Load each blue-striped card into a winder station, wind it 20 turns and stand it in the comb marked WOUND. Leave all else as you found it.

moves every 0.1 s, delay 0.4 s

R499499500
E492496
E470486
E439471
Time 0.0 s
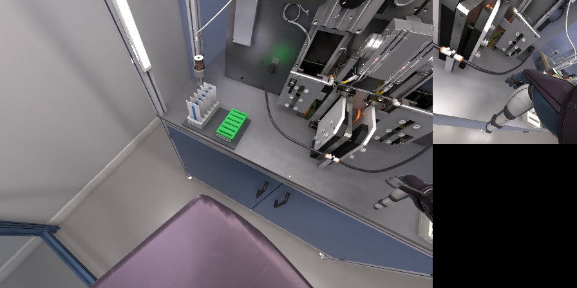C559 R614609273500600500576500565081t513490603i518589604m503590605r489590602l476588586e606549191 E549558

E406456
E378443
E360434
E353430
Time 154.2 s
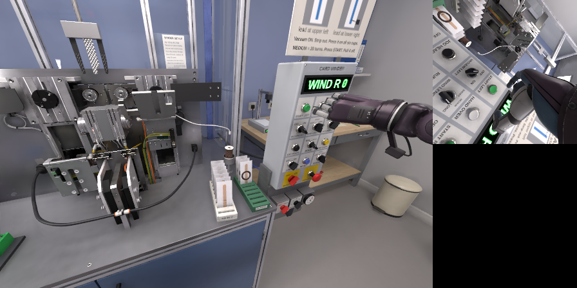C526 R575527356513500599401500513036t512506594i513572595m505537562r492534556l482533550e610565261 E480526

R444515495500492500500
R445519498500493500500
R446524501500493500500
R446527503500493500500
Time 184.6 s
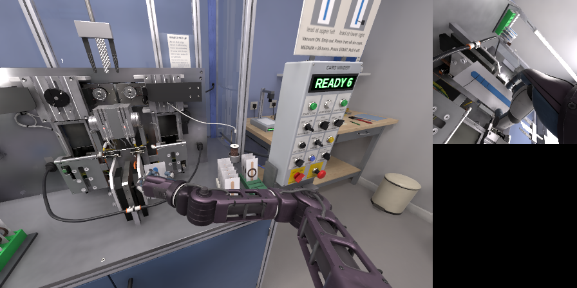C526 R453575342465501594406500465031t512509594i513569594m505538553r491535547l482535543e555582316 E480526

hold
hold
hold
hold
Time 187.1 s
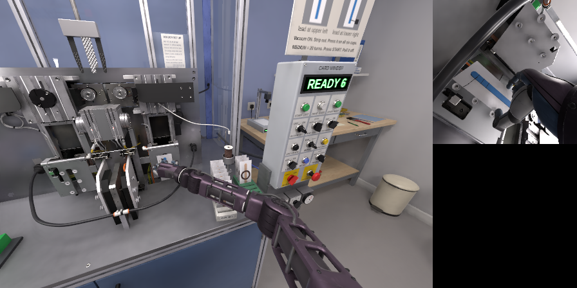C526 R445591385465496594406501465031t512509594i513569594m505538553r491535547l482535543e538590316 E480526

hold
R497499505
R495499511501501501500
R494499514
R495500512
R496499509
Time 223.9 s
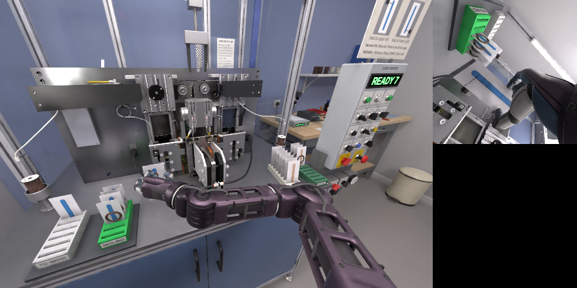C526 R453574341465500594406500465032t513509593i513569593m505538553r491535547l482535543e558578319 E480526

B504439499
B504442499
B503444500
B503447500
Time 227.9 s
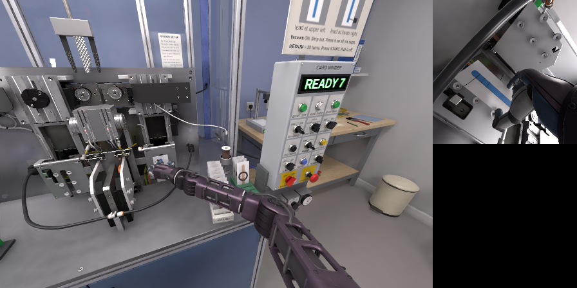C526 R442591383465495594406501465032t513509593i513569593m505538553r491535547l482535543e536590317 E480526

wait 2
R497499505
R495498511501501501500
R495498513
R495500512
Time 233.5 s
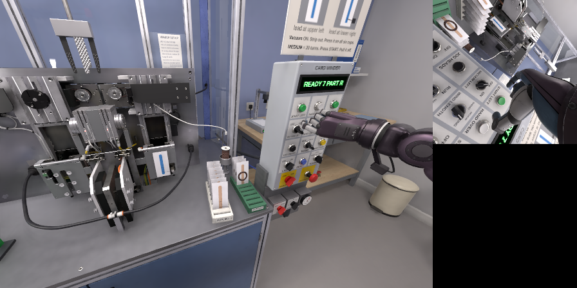C526 R578536356514500599401500514039t513504596i512575597m505537562r491533555l482532550e611568256 E480526

R539492519500506500500
R528495523500504499500
R518497527500503499500
R509499526
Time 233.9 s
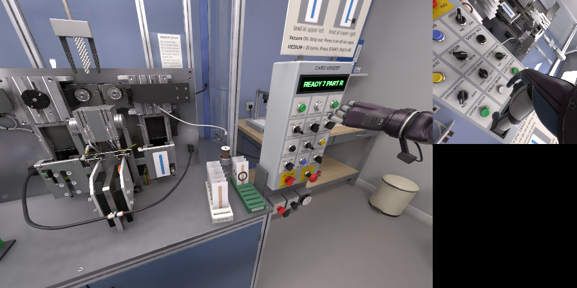C526 R600532363524500597403499524039t513504596i512575597m505537562r491533555l482532550e610566261 E480526

R501500521
R497500514
R495499511
R496499508
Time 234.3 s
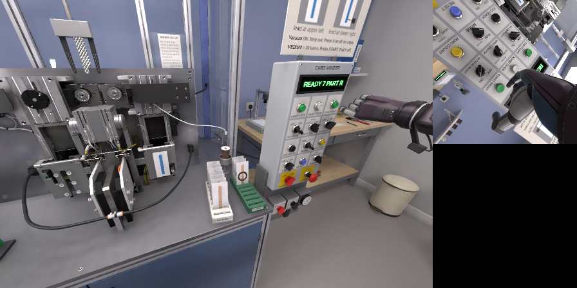C526 R611530372529500596404500529039t513504596i512575597m505537562r491533555l482532550e607562270 E480526

hold
hold
hold
R500500492t500502498i500499498
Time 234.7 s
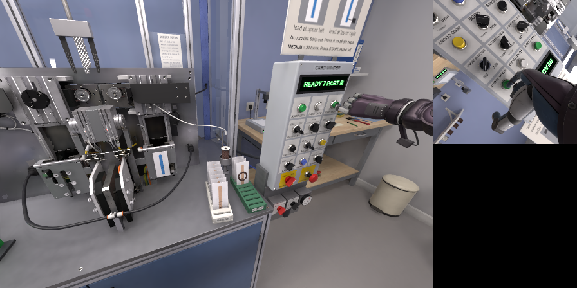C526 R611530378529500596404500529039t513504596i513574597m505537562r491533555l482532550e606561275 E480526

R501500481t500506500i500495500
R494499469t500514499i501487498m500500498r500500498l501501498
R483498463500499500500t501520497i502480495m500500497l501500498
R466497467500496500500t500496499i500505500m500500501r500500501l500500501
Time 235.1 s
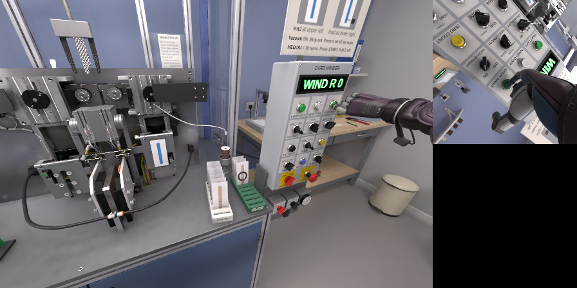C526 R611530378529500596404500529038t513504596i513573597m505537562r491533555l482532550e606561274 E480526

R452496475500494500500t500491497i499510497
R443495481500492500500t499487500i499514501l500500501e501504491
R441495483500491500500e501503496
R440495483500491500500e499501501
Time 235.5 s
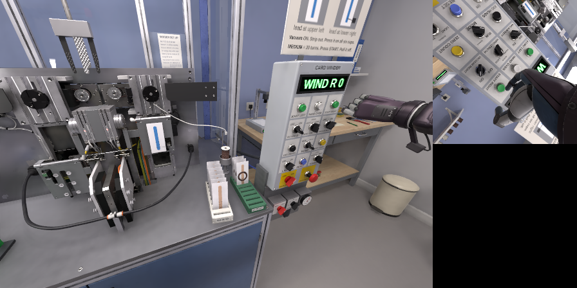C526 R607530366529500596404500529014t513520594i514557593m505537560r491533554l482533548e610565263 E480526

R440495483499491500500
R440495483500491500500
R440496484500491500500
R441497485500491500500
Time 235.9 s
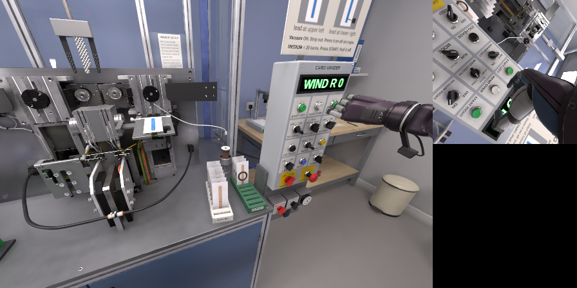C526 R586528358519500598402500519035t512507594i513572595m505537562r491533556l482533550e610566260 E480526

R441500486500491500500
R443505489500492500500
R443510492500492500500
R444515495500493500500
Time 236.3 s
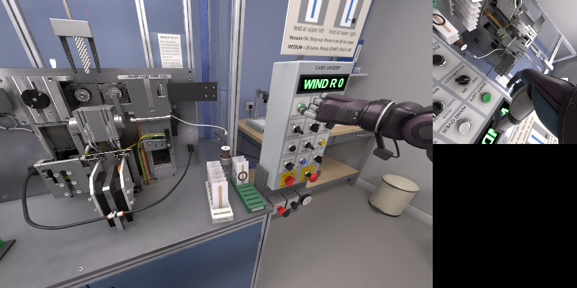C526 R562527352508500600400500508036t512506594i513573595m505537562r491533556l482533550e610564264 E480526

R445519497500493500500
R446524500500493500500
R447527502500493500500
R447529504500493500500
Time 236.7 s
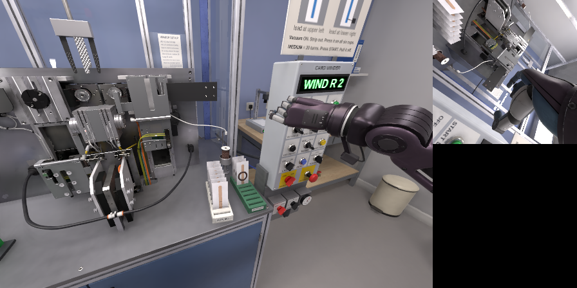C526 R539529348497500600400500497036t512506594i513573595m505537562r491533556l482533550e607561272 E480526

R448530504500494500500
R447531504500494500500e475501535
R447531504500494500500e472505536
R447530504500493499500
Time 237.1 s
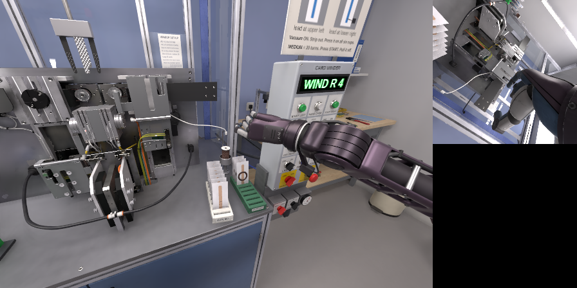C526 R518539348488500599401500488036t512506594i513573595m505537562r491533556l482533550e601560284 E480526

R448531504500494499500
R448530504500494500500
R448530503500494500500
R449529503500494500500
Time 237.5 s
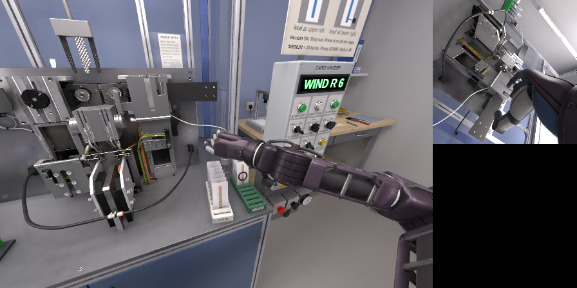C526 R497551350480500598402500480036t512506594i513573595m505537562r491533556l482533550e590562298 E480526

R451528503501494500500
R461523502501495500500
R472517501500497500500
R485508500500498500500
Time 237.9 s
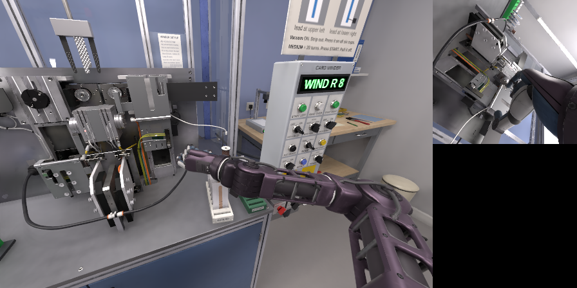C526 R476564352471500596404500471036t512506594i513573595m505537562r491533556l482533550e574571310 E480526

hold
hold
hold
hold
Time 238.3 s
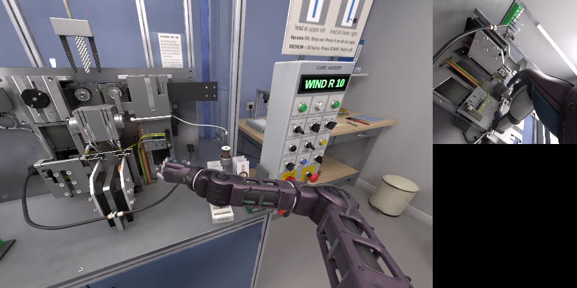C526 R462572353466500594406500466036t512506594i513573595m505537562r491533556l482533550e564577314 E480526

hold
hold
hold
hold
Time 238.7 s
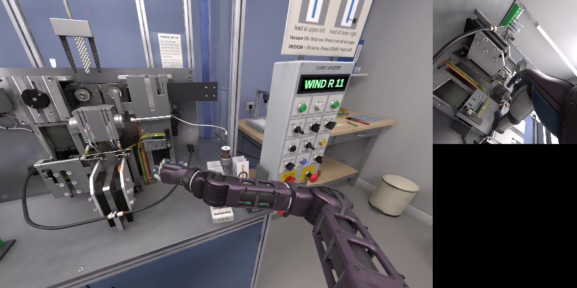C526 R461572353465500594406500465036t512506594i513573595m505537562r491533556l482533550e564577314 E480526

hold
hold
hold
hold
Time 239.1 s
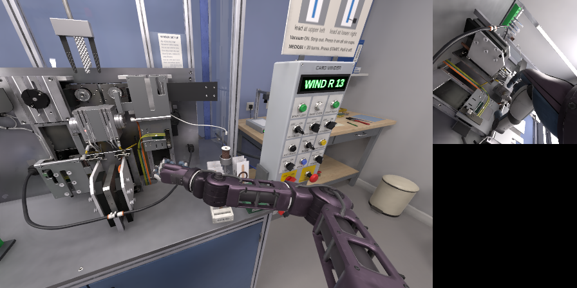C526 R461572353465500594406500465036t512506594i513573595m505537562r491533556l482533550e564577314 E480526

hold
R499500498
hold
hold
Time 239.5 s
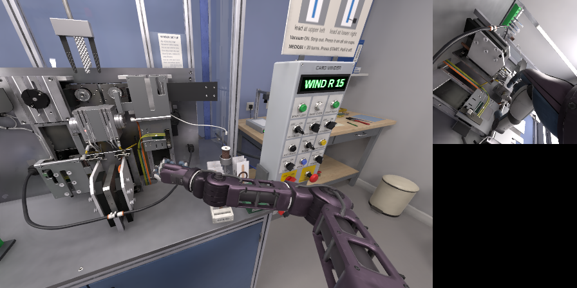C526 R461572353465500594406500465036t512506594i513573595m505537562r491533556l482533550e564577314 E480526

hold
hold
hold
hold
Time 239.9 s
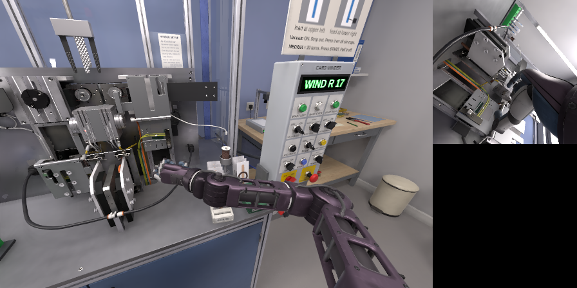C526 R461572353465500594406500465036t512506594i513573595m505537562r491533556l482533550e564577314 E480526

hold
hold
hold
hold
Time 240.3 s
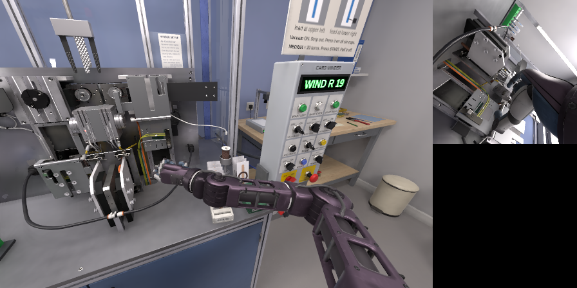C526 R461572353465500594406500465036t512506594i513573595m505537562r491533556l482533550e564577314 E480526

hold
hold
hold
hold
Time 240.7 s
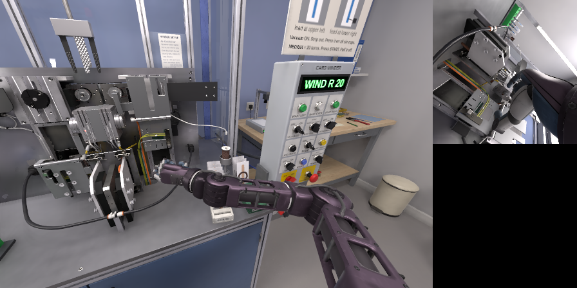C526 R461572353465500594406500465036t512506594i513573595m505537562r491533556l482533550e564577314 E480526

hold
hold
hold
hold
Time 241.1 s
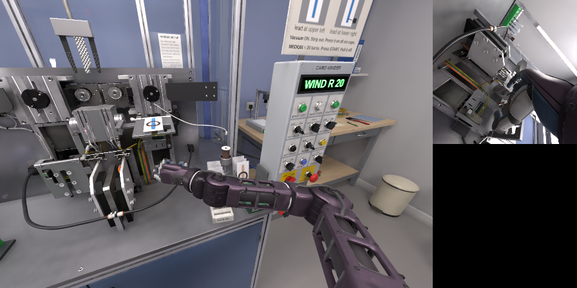C526 R461572353465500594406500465036t512506594i513573595m505537562r491533556l482533550e564577314 E480526

hold
hold
hold
hold
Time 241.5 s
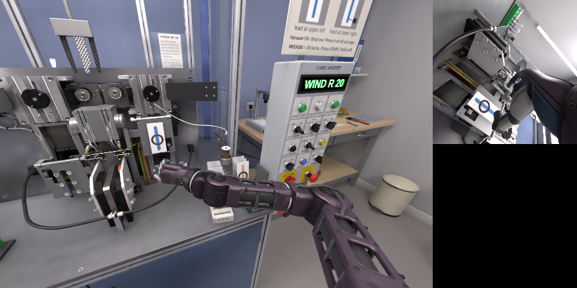C526 R461572353465500594406500465036t512506594i513573595m505537562r491533556l482533550e564577314 E480526

hold
hold
hold
hold
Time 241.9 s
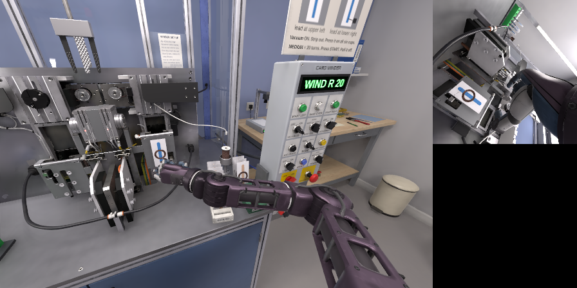C526 R461572353465500594406500465036t512506594i513573595m505537562r491533556l482533550e564577314 E480526

R493504507
R487509516
R479515526
R474519533
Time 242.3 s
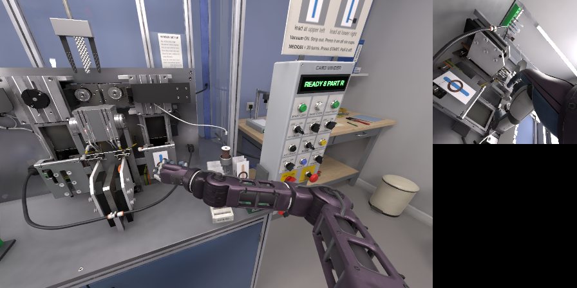C526 R461572353465500594406500465036t512506594i513573595m505537562r491533556l482533550e564577314 E480526

R471521536
R472520536
R477516532
R483512528
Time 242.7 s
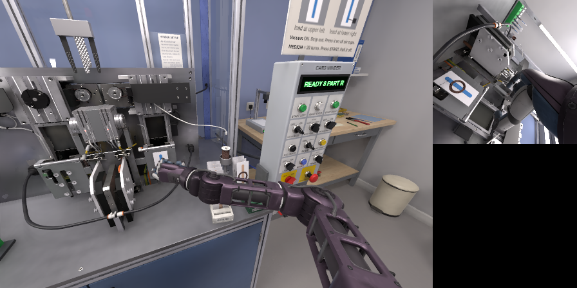C526 R457576359465500594406500465036t512506594i513573595m505537562r491533556l482533550e559579316 E480526

R487507525
R489504525
R490503523
R492503519
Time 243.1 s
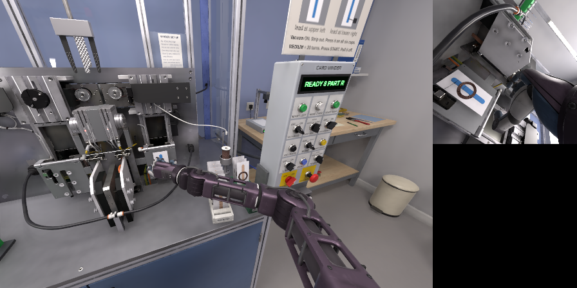C526 R446584375465500594406500465036t512506594i513573595m505537562r491533556l482533550e543584318 E480526

R495501511
hold
hold
hold
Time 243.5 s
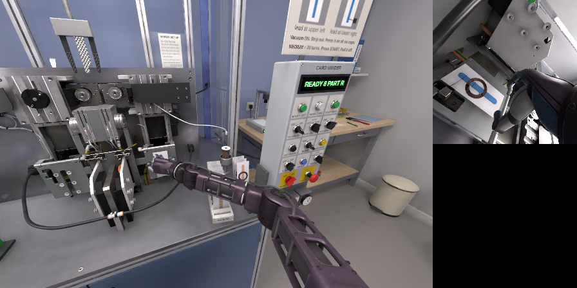C526 R441586385465500594406500465036t512506594i513573595m505537562r491533556l482533550e535584319 E480526

hold
hold
hold
R497500503
